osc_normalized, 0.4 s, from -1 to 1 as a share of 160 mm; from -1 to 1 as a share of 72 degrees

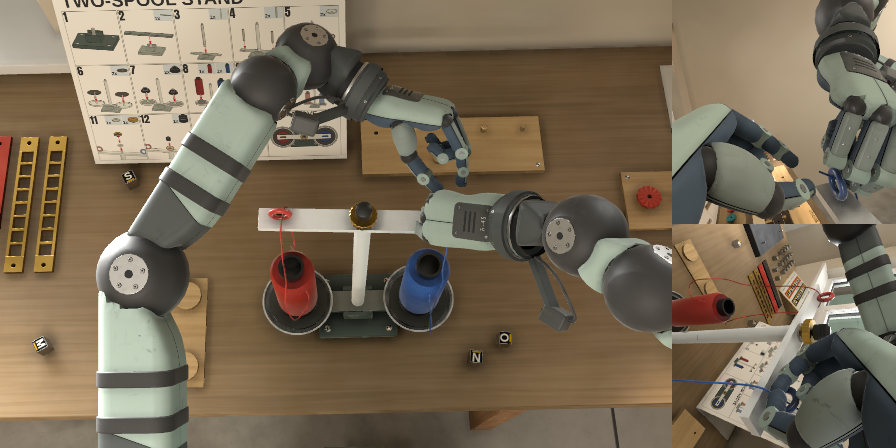R 423 -87 1153, 43 -3 -90, 9 100 1, 0, tips 15 33 90, 17 41 92, 5 37 58, -8 34 52. L 463 -87 1178, -73 -39 -57, -10 88 -47, 6, tips 13 -26 105, 13 -53 105, 6 -37 62, -8 -34 55. Base. Camera 136 28 1935, 35 1 -94, -1 -100 -1

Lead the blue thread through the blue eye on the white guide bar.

[0.001, -0.002, 0.000, 0.000, 0.000, 0.000, 1.00, 0.000, 0.000, 0.000, 0.000, 0.000, 0.000, 0.000, 0.000, 0.000, 0.000, 0.000, 0.000, -0.074, 0.004, -0.021, 0.000, 0.000, 0.000, 0.85, 0.000, 0.000, 0.000, 0.000, 0.000, 0.000, 0.000, 0.000, 0.000, 0.000, 0.000, 0.000, 0.000, 0.000, 0.000]
